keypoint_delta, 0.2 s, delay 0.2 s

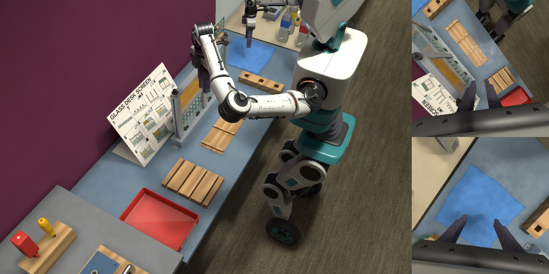R 238 1281 1798, 0 100 0, 1 0 -100, 80. L -14 988 1080, 0 100 0, 51 0 -86, 26. Base. Camera 2108, -1 77 64, 100 1 0

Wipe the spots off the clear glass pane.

R500521499499500502499501502 L500500500 B500500500
